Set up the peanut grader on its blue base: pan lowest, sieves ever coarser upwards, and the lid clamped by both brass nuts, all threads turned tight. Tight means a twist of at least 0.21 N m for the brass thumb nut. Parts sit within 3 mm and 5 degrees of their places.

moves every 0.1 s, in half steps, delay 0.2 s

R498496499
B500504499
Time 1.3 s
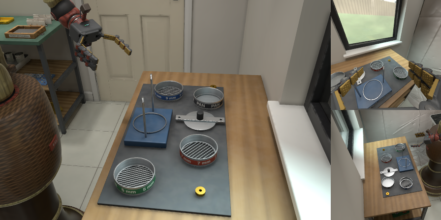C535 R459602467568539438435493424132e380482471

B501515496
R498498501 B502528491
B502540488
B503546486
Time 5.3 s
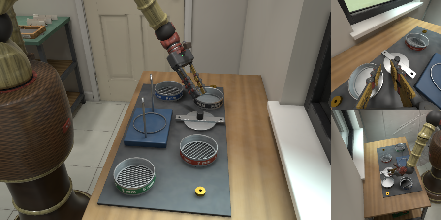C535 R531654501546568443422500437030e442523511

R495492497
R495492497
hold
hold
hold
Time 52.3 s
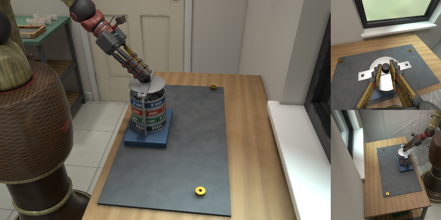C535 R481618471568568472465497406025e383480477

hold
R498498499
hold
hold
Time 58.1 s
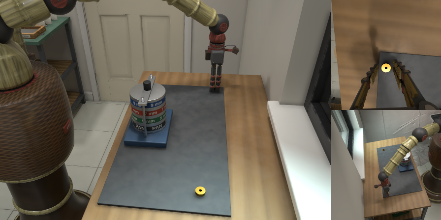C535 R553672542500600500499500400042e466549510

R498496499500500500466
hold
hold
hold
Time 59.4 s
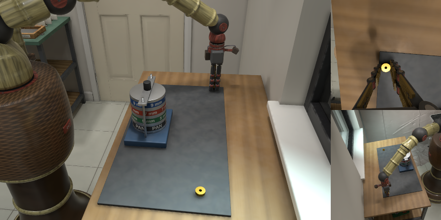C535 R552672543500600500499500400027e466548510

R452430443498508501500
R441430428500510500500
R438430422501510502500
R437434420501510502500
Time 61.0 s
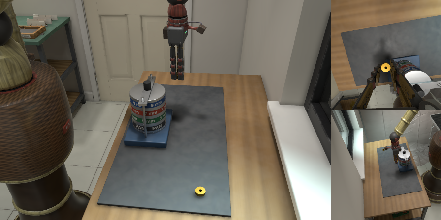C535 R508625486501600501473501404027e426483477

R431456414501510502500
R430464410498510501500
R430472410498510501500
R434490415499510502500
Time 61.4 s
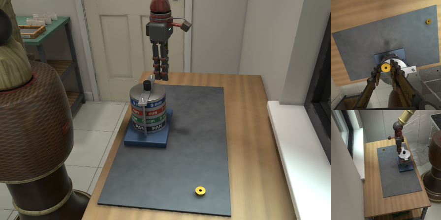C535 R494616468501600501466501406027e413475469

R441508426499510502500
R462526449499508502500
R481532472
R493522490498502501500
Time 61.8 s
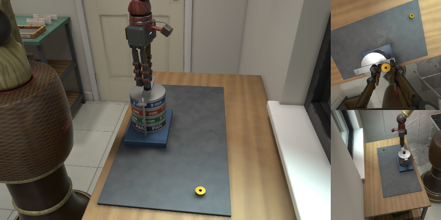C535 R481616452501600501459501409027e406473464

hold
hold
hold
R499504496
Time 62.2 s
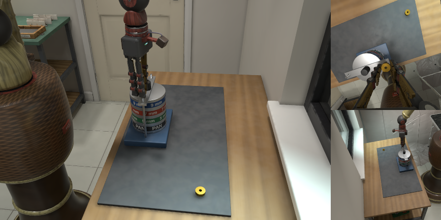C535 R480620450500600500458500409027e408474464

R501510496500502500500
R501512496
R499506498
R498506499
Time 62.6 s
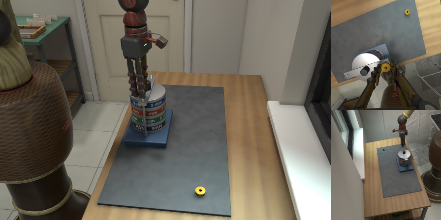C535 R480621450500600500457500410027e410475463

R498506499
hold
hold
R496498499
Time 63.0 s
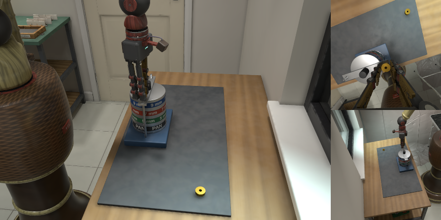C535 R481623450500600500457500410027e411476463

hold
R498498499
R498506499
R499512498500508500500
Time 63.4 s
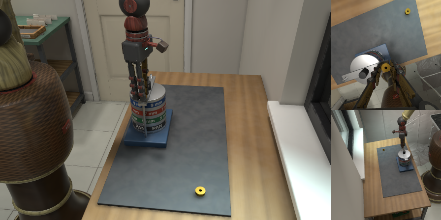C535 R481623450501600500457500410027e411476463

R499510498500550500500
R498502499500594500500
R498500499500620500500e513502496
R498500499500626500500
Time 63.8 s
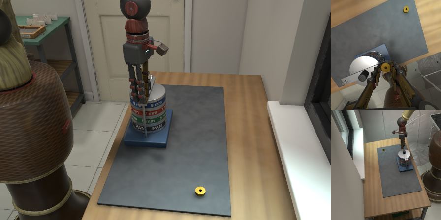C535 R481625450500600500438500421027e412477463

R498500499500628500500
R498500499500626500500
R496500499500626500500
R496500499500626500500
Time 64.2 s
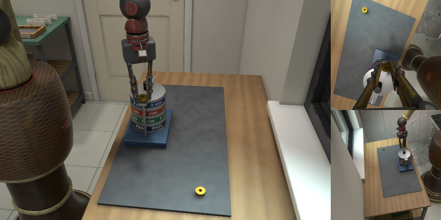C535 R481625450500600500400500498027e413476462

R496500499500626500500
R496500499500626500500
R496500501500626500500
R498500501500628500500
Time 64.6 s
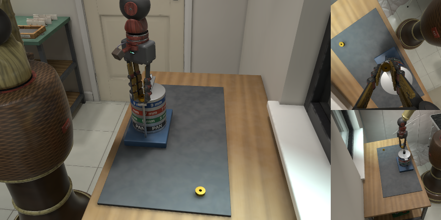C535 R480625450500600500435500576027e412476463

R498500501500628500500
R498500501499626498500
R498500501499626498500
R498500501500626500500
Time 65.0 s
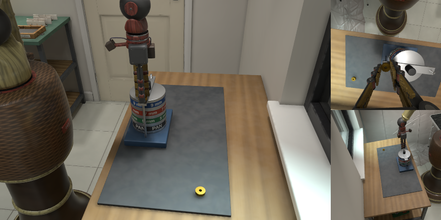C535 R480625450500600500519500598027e412476463

R498500501500626500500
R498500501500626500500
R498500501500626500500
R498500501499626498500
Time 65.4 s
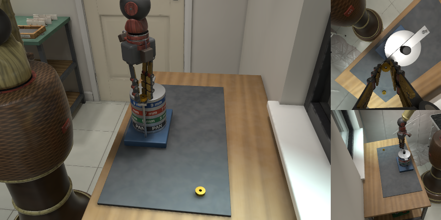C535 R480625450500600500588500548027e412477463

R498500501499626498500
R499500498500626500500
R499500498500626500500
R498500499499628498500
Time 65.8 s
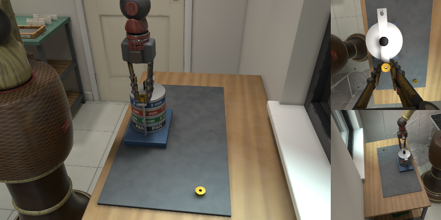C535 R481625450500600500593500462027e412477463

R498500499499628498500
R498500499499618498513
R498500499500572500500
R498500499500524500500
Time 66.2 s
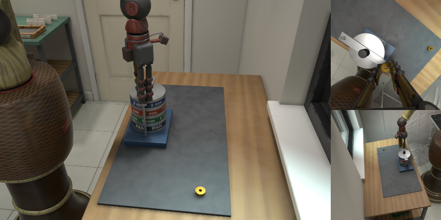C535 R481625450500600500529500404027e412477463

hold
R498500499499496498500
hold
hold
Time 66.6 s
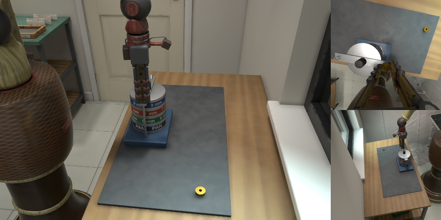C535 R481626450500600500509500400034e412477463

hold
hold
hold
hold
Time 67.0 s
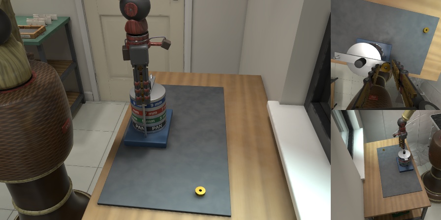C535 R481626450500600500510500400040e412477463

R500498500
hold
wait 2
R496496499500452500500
R496496499500402500500
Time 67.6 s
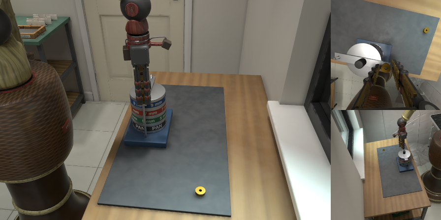C535 R481626450500600500510500400040e412477463

R496496499500376500500
R498496499500376500500
R498496499500376500500
R497498497500374500500
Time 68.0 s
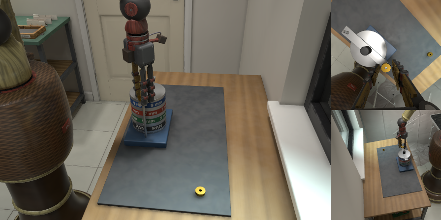C535 R481626450500600500576500435040e412477463

R497498497500374500500
R498498499500376500500
R498496499500376500500
R498496499500374500500
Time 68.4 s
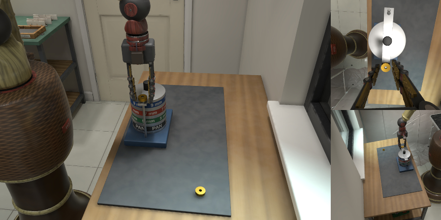C535 R481626450500600500598500517040e412477463

R499496498500374500500
R499498498498376501500
R498498499498376501500
R498498499500374500500
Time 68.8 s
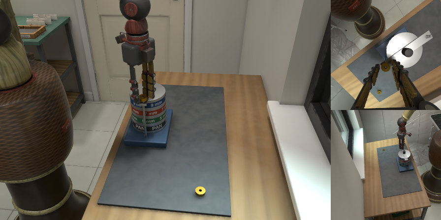C535 R481626450500600500549500587040e412477463

R498498499500374500500
R499498498500376500500
R498496501500376500500
R498496499500374500500
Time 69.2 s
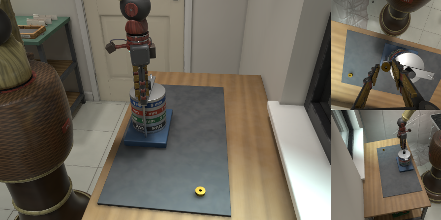C535 R481626450500600500464500593040e412478463

R498496499500374500500
R498496499500376500500
R498496501500376500500
R498498501500374500500
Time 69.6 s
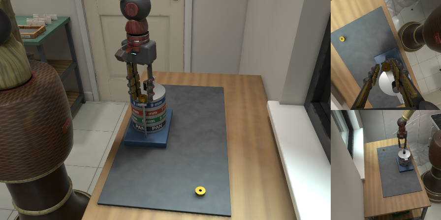C535 R481626450500600500405500531040e412478463

R498498499500374500500
R498498499500376500460
R498496499500376500500e510500497
R498496499500384500500
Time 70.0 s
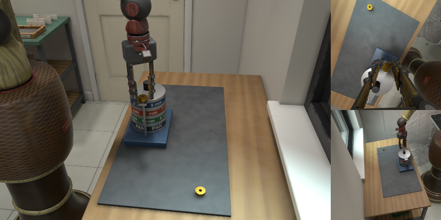C535 R481626450500600500416500446040e412478463

R498496499500424500500
R496500499500468500500
hold
R498498499500508500500
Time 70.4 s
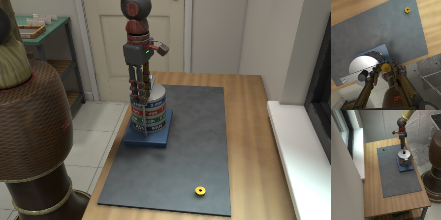C535 R481626450500600500458500409028e412477463

R498496499500550500500
R498496499499596498500
R498498499499622498500
R498498501502626499500
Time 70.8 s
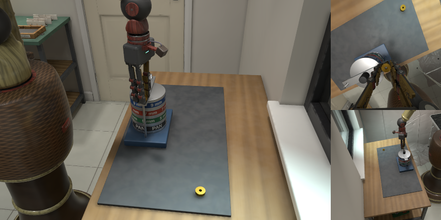C535 R481626450500600499431500428027e412477463

R498498501502626499500
R498498501502626499500
R498498501499626498500
R498498501499626498500
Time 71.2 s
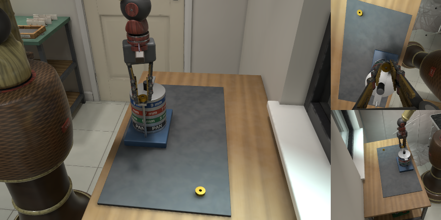C535 R481626450500600500400500508027e412478463

R500498500501626498500
R500498500501626498500
R500498500501626498500
R500498500499626498500
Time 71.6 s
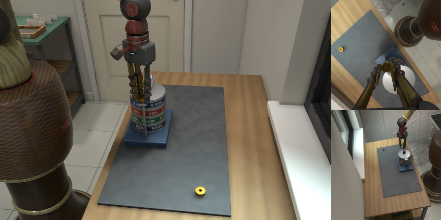C535 R480626450500600500444500583027e412478463

R500498500499626498500
R500498500499626498500
R500496500499626498500
R502496499499626498500
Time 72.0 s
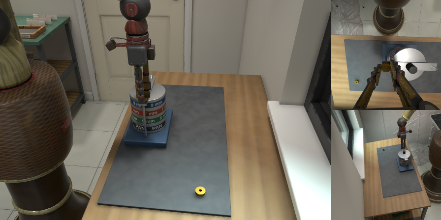C535 R480626450500600500529500596027e412478463

R502496499499626498500
R502496499499626498500
R501496498499626498500
R499496498499626498500
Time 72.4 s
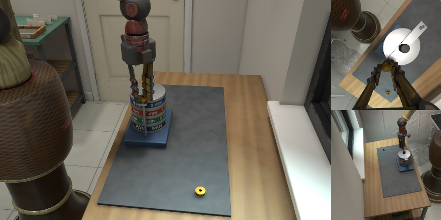C535 R480626450500600500592500538027e412478463

R499496498499626498500
R499496498499626498500
R499496498499626498500
R499496498499626498500
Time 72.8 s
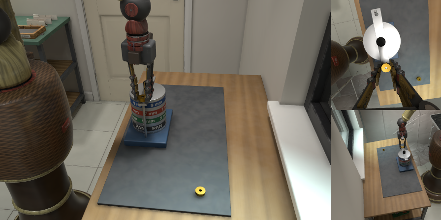C535 R481626450500600500588500452027e412478463

R499496498499626498500
R499496498500618500513
R498496499500572500500
R498496499499524498500
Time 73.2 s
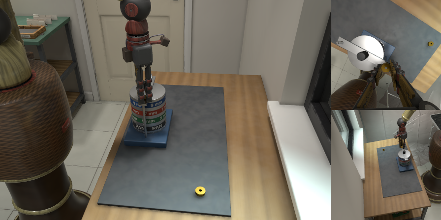C535 R481626450500600500520500402027e412478463

hold
R498496499500496500500
hold
hold
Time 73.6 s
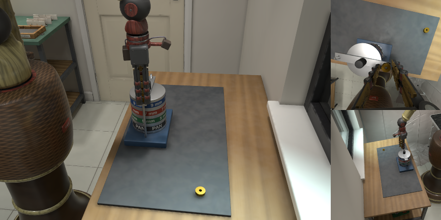C535 R481626450500600500510500401040e411478463

R498498499
hold
hold
R498498499500452500500
R498498499500402500500
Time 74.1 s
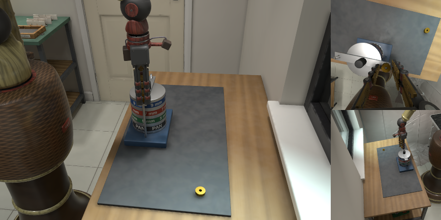C535 R481626450500600500511500401040e412478463

R498496499500378500500
R496496499500376500500
R496496499500376500500
R498498499500376500500
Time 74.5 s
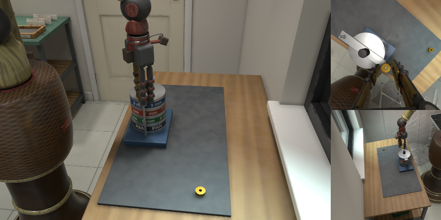C535 R481626450500600500569500427040e411478463

R499496498500376500500
R498498499500374500500
R498496499500374500500
R497496497500376500500
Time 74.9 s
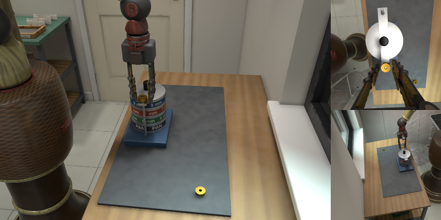C535 R481626450500600500600500507040e411478463

R499496496500376500500
R498498499500376500500
R498498499500376500500
R498498499500376500500
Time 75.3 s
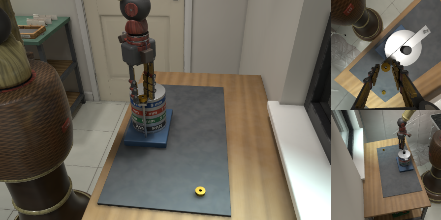C535 R481626450500600500558500581040e411478463

R499496498500374500500
R499496498500374500500
R498498499500376500500
R498498501500376500500
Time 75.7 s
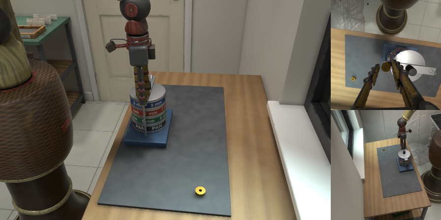C535 R481626450500600500474500597040e411478463

R498498501500376500500
R498496501500376500500
R496498499500376500500
R498496499500374500500
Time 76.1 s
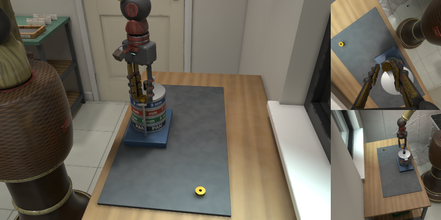C535 R481626450500600500409500542040e411479463

R498498499500374500500
R498498499500376500460
R496498499500376500500
R498496499499384498500
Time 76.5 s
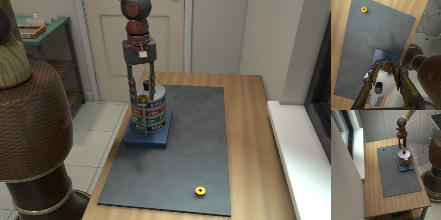C535 R481626450500600500410500456040e411479463

R498496501499424498500
R496496501500470500500
R498498499
R499498498500508500500
